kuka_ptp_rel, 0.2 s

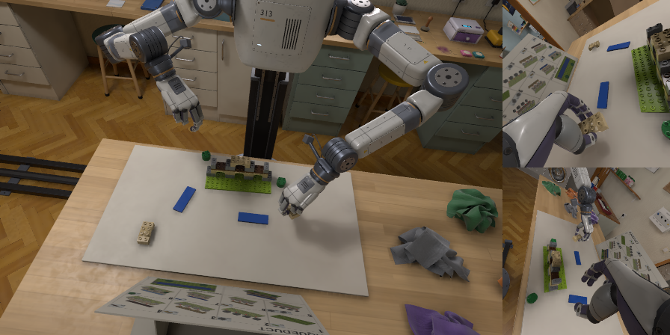R joints 22 62 -10 132 83 -80 -6, 407 -232 245, 0 1 -100, 58 81 1, 40, tips 15 19 124, 24 74 125, 6 74 125, -10 40 66, -22 39 59. L joints 85 41 -111 99 74 -31 12, 551 97 88, 0 1 -100, -60 80 1, 26, tips 15 -24 124, 24 -64 126, 5 -65 125, -10 -41 57, -22 -41 52. Torso joints 762. Base. Camera 1040 -44 851, -63 1 -78, -9 99 9

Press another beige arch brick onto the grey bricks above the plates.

R: PTP_REL {A1 0.66, A2 -0.36, A3 0.39, A4 -0.17, A5 0.47, A6 -0.93, A7 0.11}
R: GRIP(40.4)
L: PTP_REL {A1 -2.10, A2 0.37, A3 3.45, A4 9.06, A5 -18.74, A6 -9.91, A7 26.32}
L: GRIP(10.7)
L: SET_ring({ring_x -1.0, ring_y -1.8, ring_z -0.4})
L: SET_little({little_x -0.6, little_y -1.7, little_z -1.6})
SET_torso({t1 -4.6})
